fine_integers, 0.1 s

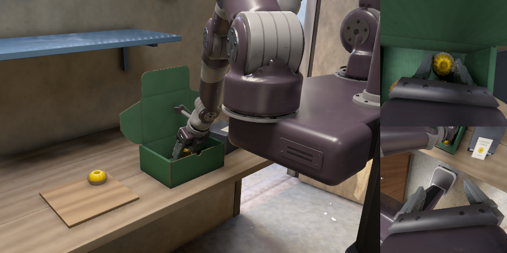R 323 -158 324, 6 30 -95, 56 -80 -22, 94. L 533 -28 24, 52 -3 -85, -7 -100 -1, 52. Base. Camera -309 658 538, 71 -60 -36, -64 -76 0
32291,-15791,32415,-27369,-8242,-2149,9400,53338,-2769,2351,30134,-1087,8430,5230,0,0,0

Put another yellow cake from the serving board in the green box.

32179,-15770,32444,-27359,-8240,-2152,9400,53230,-2772,1984,30104,-1101,8473,5158,-3,3,0
